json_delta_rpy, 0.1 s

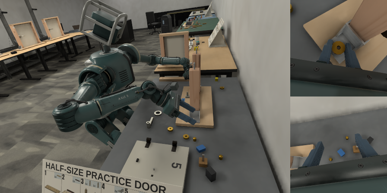R 525 -309 951, 81 7 -58, 9 -100 1, 75. L 519 297 787, 46 -54 -71, -75 -66 2, 29. Base. Camera 568 -900 1378, -32 82 -48, 95 29 -14

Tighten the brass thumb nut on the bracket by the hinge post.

{"left": {"position": {"x": -0.3, "y": -0.2, "z": -1.0}, "rotation": {"roll": 0.1, "pitch": 0.1, "yaw": -11.2}, "grip": 0.17}}
